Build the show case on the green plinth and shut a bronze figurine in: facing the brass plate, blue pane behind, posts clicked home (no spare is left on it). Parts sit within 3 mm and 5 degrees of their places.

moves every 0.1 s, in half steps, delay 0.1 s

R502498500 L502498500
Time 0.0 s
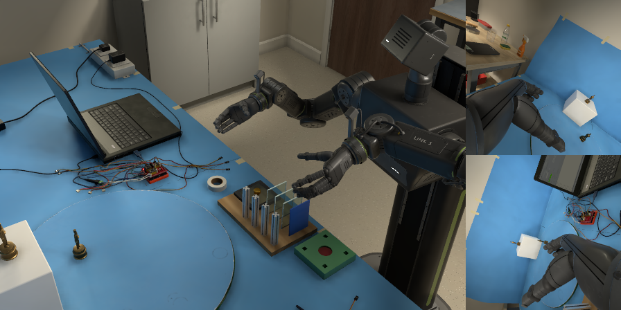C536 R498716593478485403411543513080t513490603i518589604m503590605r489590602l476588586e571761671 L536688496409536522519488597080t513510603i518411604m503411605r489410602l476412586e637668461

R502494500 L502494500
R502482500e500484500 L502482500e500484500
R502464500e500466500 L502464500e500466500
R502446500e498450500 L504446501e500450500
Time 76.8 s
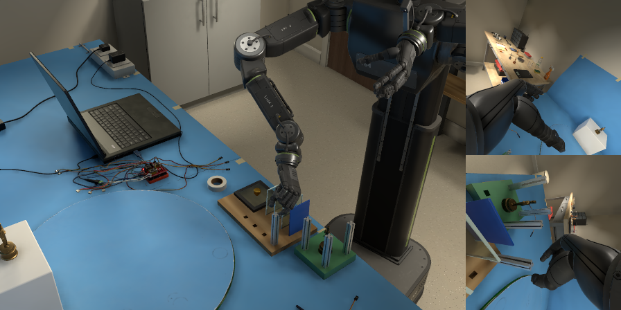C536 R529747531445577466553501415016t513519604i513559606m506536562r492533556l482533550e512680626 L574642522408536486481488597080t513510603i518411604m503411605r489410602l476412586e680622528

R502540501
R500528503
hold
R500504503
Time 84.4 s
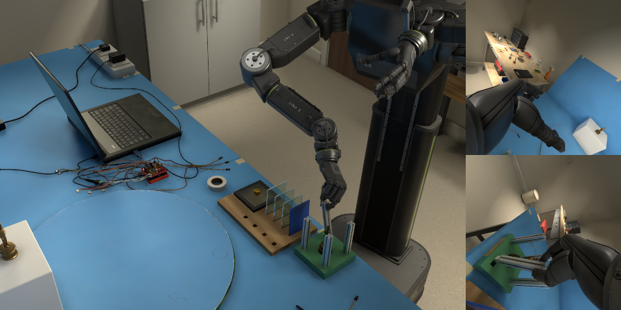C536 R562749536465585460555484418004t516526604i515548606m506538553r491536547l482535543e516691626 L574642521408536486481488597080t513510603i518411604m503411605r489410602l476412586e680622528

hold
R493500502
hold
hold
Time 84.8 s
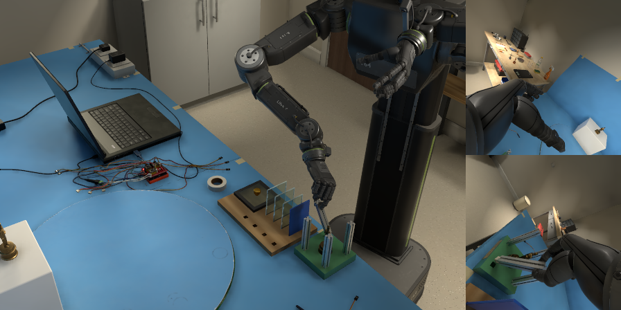C536 R558749537478588459551474418004t516526604i515548606m506538553r491536547l482535543e514691631 L574642522408536486481488597080t513510603i518411604m503411605r489410602l476412586e680622528

R500498503
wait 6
R502500501
hold
hold
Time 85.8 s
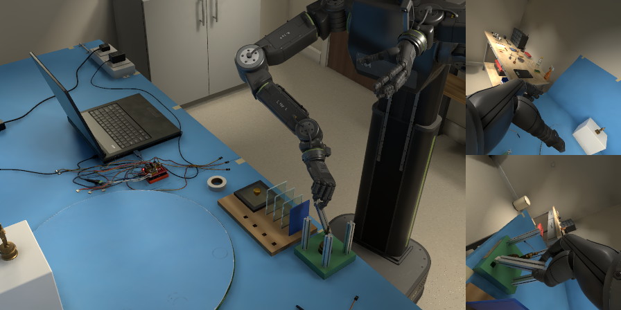C536 R558749537478588458551474418004t516526604i515548606m506538553r491536547l482535543e514692631 L574642522408536486481488597080t513510603i518411604m503411605r489410602l476412586e680622528

hold
R499500502502488504500
R498502503502478507500
R496504502502478507500
R496506502502484504500
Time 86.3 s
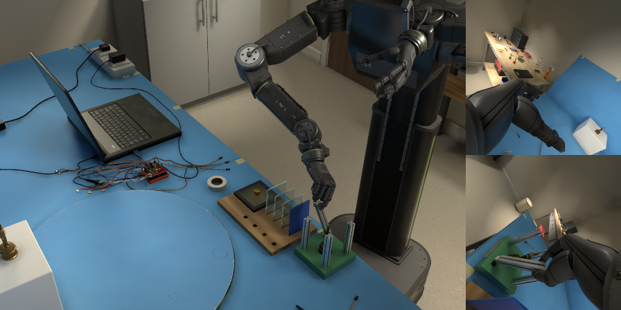C536 R558750537478588458556476421004t516526604i515548606m506538553r491536547l482535543e514690630 L574642522408536486481488597080t513510603i518411604m503411605r489410602l476412586e680622528

R495506504t500514495
R492504504
R491502506500498500500
R492500504500498503500
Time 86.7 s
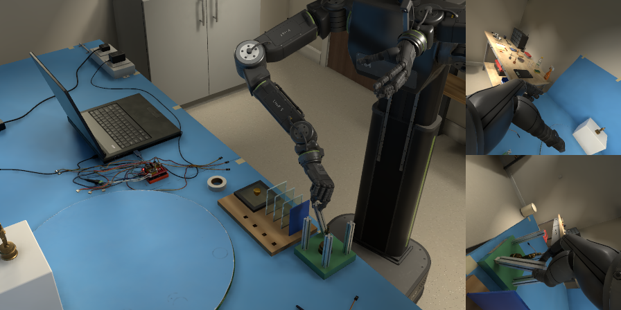C536 R557751537480588457562478425004t515526604i515548606m506538553r491536547l482535543e513687630 L574642522408536486481488597080t513510603i518411604m503411605r489410602l476412586e680622528

R504498501502500511500
R521498498503500522500
R535498496505500531500
R542498496506500536500
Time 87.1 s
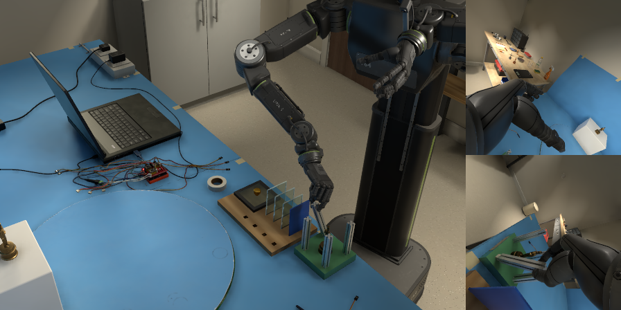C536 R557751537475587458563481425004t515526604i515548606m506538553r491536547l482535543e513686628 L574642522408536486481488597080t513510603i518411604m503411605r489410602l476412586e680622528

R542498496507500538500e529488440
R541498495506500536500e532488439
R531498498504500525500e526492454
R520502500e517498473
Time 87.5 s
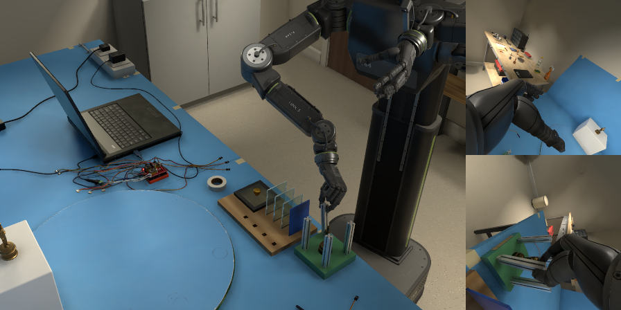C536 R563751536458582461565497424004t515526604i515548606m506538553r491536547l482535543e518685619 L574642522408536486481488597080t513510603i518411604m503411605r489410602l476412586e680622528

R512502501
hold
hold
hold
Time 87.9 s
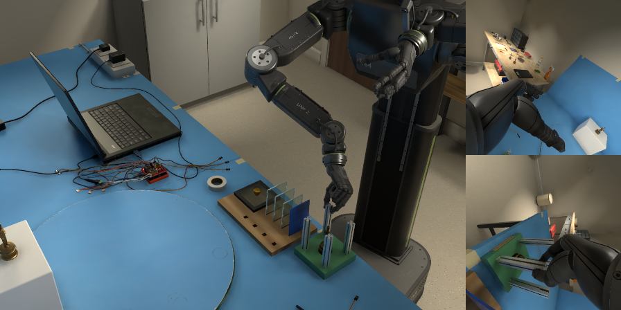C536 R565751535453579461565502424004t515526604i515548606m506538553r491536547l482535543e520685616 L574642522408536486481488597080t513510603i518411604m503411605r489410602l476412586e680622528

R500504503
R500508503499500502500
R499512504
R499510504499502502500
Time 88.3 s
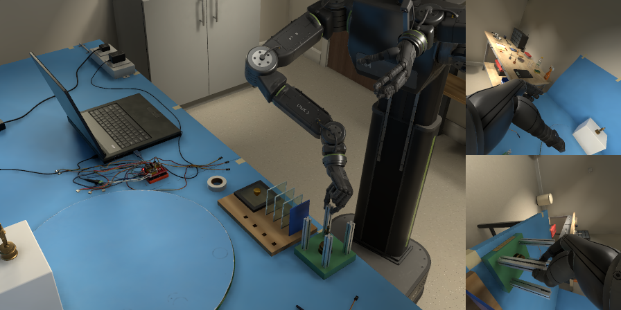C536 R565752535453579461565502424004t515526604i515548606m506538553r491536547l482535543e520685616 L574642522408536486481488597080t513510603i518411604m503411605r489410602l476412586e680622528

hold
R499500502t501510497i501489496
R499498502t500503499i500496499
Rt500499500i500501500
Rt500499500i500501500
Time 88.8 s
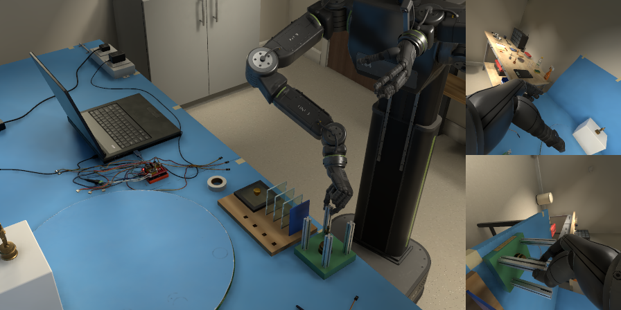C536 R565753535452579461565502424005t514526604i514549606m506538553r491536547l482535543e520686616 L574642522408536486481488597080t513510603i518411604m503411605r489410602l476412586e680622528

Rt500498500i500502500
Rt500498500i500502500
Rt500494500i500507499m500500501r500499501l500500501
Rt499494500i499509499m500499505r500498503l500499503
Rt499496501i499507500m500498506r500499505
Rt499499500m499499506l501498504
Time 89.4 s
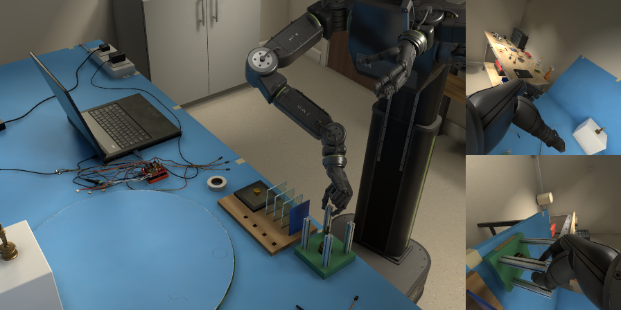C536 R565753535452579461565502424014t514520604i514556605m506537554r491535548l482535544e520686616 L574642522408536486481488597080t513510603i518411604m503411605r489410602l476412586e680622528

Ri499501500m499500505r500500502l500500503
Rt499501500r500501503
Rm500500502l500500501
Rm500500501r500500502l500500501
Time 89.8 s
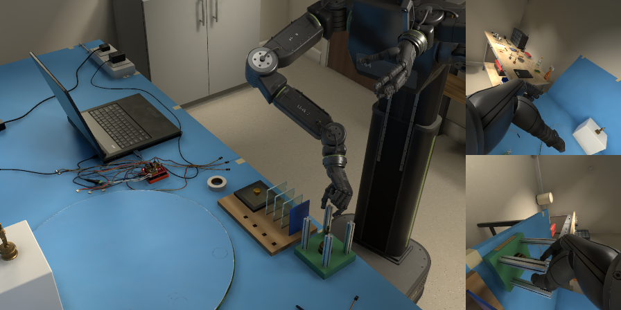C536 R565753535452579461565502424016t513519604i513560605m505536561r491534552l482534548e520686616 L574642522408536486481488597080t513510603i518411604m503411605r489410602l476412586e680622528

Rm500500501r500500501
Rl500500501
Rr500500501
R500490503i500499500
R500474503r500499501
R489460512500502500500t500505500i500496500l501499501
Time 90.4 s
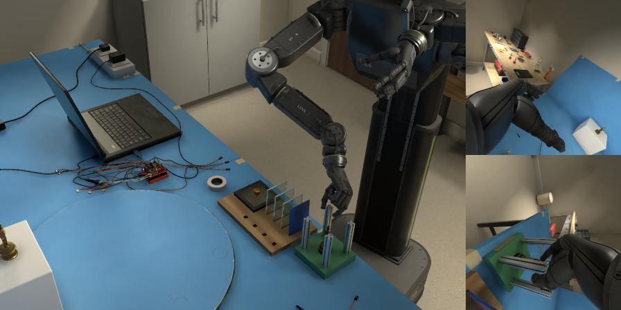C536 R565753535452579461565502424016t513520604i513560605m505536562r492535555l481533549e520686616 L574642522408536486481488597080t513510603i518411604m503411605r489410602l476412586e680622528

R467452528500508503500i500496500
R443462547500512503500i500496500
R420480565498518503500e454480570
R408500579498520503500t500506498i500493498m500500499r500500499l500500499
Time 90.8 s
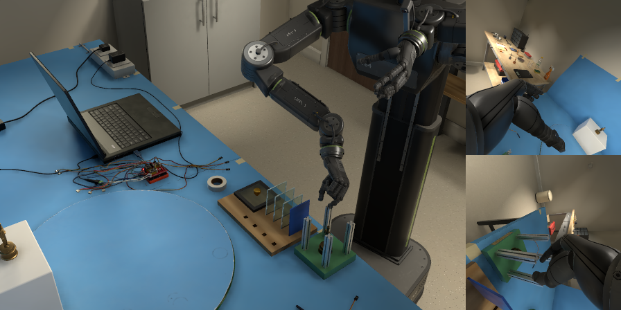C536 R561746539450578463562503422009t513524604i513556605m505536562r492534555l482533550e516682620 L574642521408536486481488597080t513510603i518411604m503411605r489410602l476412586e680622528

R400510583498522503500t500501500i500499500m500501500r500500501l500501500
R406520577499520504500t500505499i500494499m500500499r500500499l500500499
R420530568500518503500t500498501i500502501m500500501r500500501l500500501
R443530550500514503500t500502499i500497499r500500499l501500500e488510553
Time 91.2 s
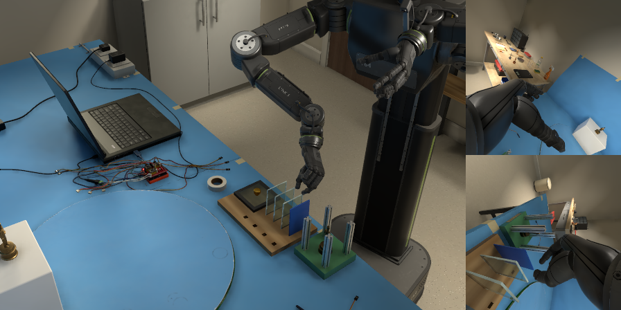C536 R543747553444577468552502415004t513528604i513552605m505537561r492534555l482533550e508682638 L574642522408536486481488597080t513510603i518411604m503411605r489410602l476412586e680622528

R469520529t500497501i500502501r500500501e494504528
R486508512
hold
hold
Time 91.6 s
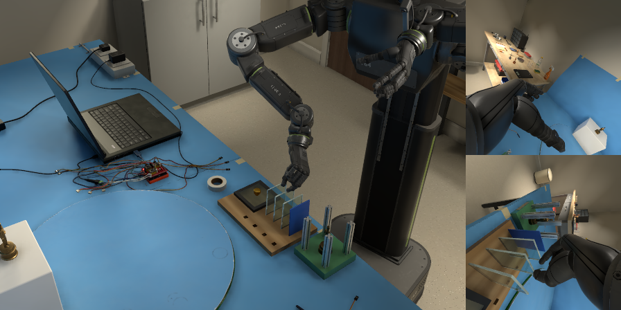C536 R537751558442577471548503412006t513526604i513553605m505536562r492534556l483533550e507683642 L574642522408536486481488597080t513510603i518411604m503411605r489410602l476412586e680622528

hold
hold
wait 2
R502512501
R502526501
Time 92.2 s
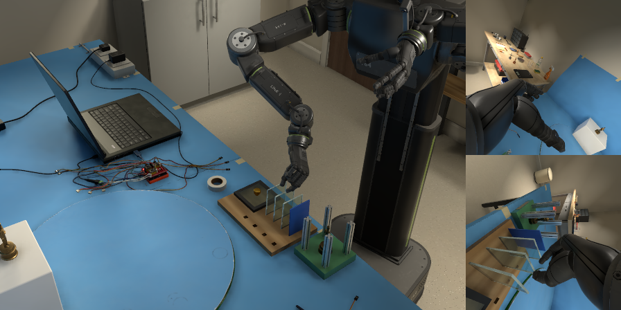C536 R537751558442577471548503412007t513525605i513553606m505536562r492534556l483533550e507682642 L574642522408536486481488597080t513510603i518411604m503411605r489410602l476412586e680622528

R503534502
R503534502
R502524504
hold
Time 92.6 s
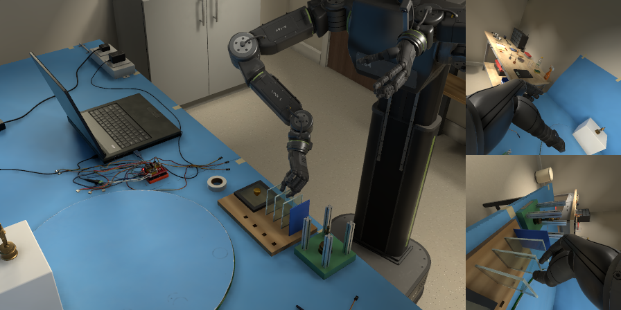C536 R537756558442577471547503412007t513525605i513553606m505536562r492534556l483533550e508686641 L574642522408536486481488597080t513510603i518411604m503411605r489410602l476412586e680622528

hold
Rt500504500i500496500
Rt500506500i500494500
Rt500506500
